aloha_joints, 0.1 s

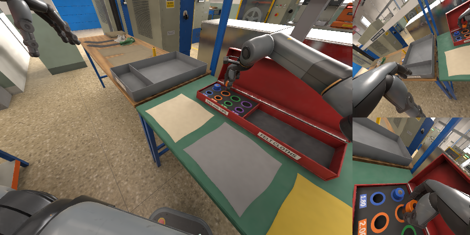R joints 87 46 -66 58 -104 66 -154, 739 -108 94, -1 0 -100, 100 10 -1, 27, tips 17 24 123, 25 66 124, 6 69 125, -14 42 57. L joints -23 97 71 109 102 -98 23, 413 445 322, 0 0 -100, -100 0 0, 96, tips 17 13 122, 29 -106 123, 6 -107 125, -18 -107 121. Torso joints 461. Base. Head 14 46. Camera 129 20 417, 68 17 -72, 25 -97 0
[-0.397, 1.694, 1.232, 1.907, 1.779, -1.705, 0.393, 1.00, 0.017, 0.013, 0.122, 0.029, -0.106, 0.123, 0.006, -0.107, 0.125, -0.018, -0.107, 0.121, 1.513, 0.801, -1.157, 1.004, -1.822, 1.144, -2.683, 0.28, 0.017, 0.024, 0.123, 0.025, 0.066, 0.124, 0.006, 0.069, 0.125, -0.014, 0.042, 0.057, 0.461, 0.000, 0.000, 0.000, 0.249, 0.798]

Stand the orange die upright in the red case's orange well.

[-0.396, 1.692, 1.233, 1.908, 1.779, -1.706, 0.392, 1.00, 0.017, 0.013, 0.122, 0.029, -0.106, 0.123, 0.006, -0.107, 0.125, -0.018, -0.107, 0.121, 1.496, 0.803, -1.162, 1.016, -1.831, 1.122, -2.672, 0.13, 0.019, 0.048, 0.116, 0.024, 0.056, 0.122, 0.006, 0.056, 0.119, -0.013, 0.042, 0.057, 0.461, 0.000, 0.000, 0.000, 0.249, 0.798]
